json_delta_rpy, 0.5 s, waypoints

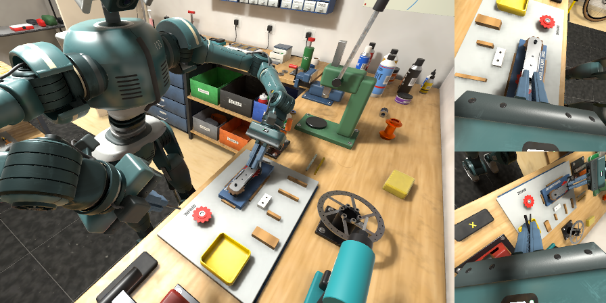R 430 -251 209, 1 57 -82, 21 80 56, 3. L 458 76 81, -1 -71 -71, -100 1 0, 7. Base. Camera 678 -404 557, -42 65 -64, 82 57 3

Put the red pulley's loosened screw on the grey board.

{"right": {"position": {"x": -0.4, "y": -0.4, "z": -0.4}, "rotation": {"roll": -0.5, "pitch": -0.1, "yaw": 0.3}, "grip": 0.00}, "left": {"position": {"x": 0.0, "y": 0.0, "z": 10.0}, "rotation": {"roll": -0.5, "pitch": -0.1, "yaw": -0.5}, "grip": 0.05}, "base": {"forward": -0.1, "left": 0.1, "turn_left": 0.0}}
